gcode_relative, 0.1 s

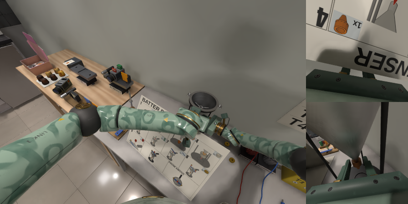R 541 -264 936, 71 68 -18, 70 -72 1, 37. L 433 -191 1092, 62 -44 -65, 56 83 -3, 28. Base. Head 0 47. Camera 104 -1 1536, 68 0 -73, -1 -100 0

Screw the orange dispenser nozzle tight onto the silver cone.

T1 G91 G1 X0.4 Y0.2 Z0.2 A0.0 B0.0 C-3.7 S36.9
